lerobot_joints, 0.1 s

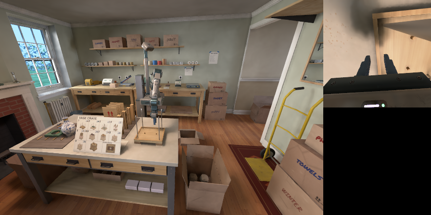R joints 71 53 -13 88 16 40 -91, 160 -565 107, -1 0 -100, 0 -100 0, 34. Torso joints 607. Base. Camera 396 -1699 725, -13 92 -36, 99 14 -2
{"j1.pos": 70.6, "j2.pos": 53.4, "j3.pos": -13.5, "j4.pos": 88.5, "j5.pos": 15.9, "j6.pos": 40.1, "j7.pos": -91.2, "grip.pos": 31, "t1.pos": 607.4, "forward.pos": 0.0, "left.pos": 0.0, "turn_left.pos": 0.0}

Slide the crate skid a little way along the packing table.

{"j1.pos": 70.9, "j2.pos": 56.6, "j3.pos": -12.7, "j4.pos": 87.1, "j5.pos": 16.3, "j6.pos": 38.0, "j7.pos": -91.0, "grip.pos": 31, "t1.pos": 607.5, "forward.pos": 0.0, "left.pos": 0.0, "turn_left.pos": 0.0}
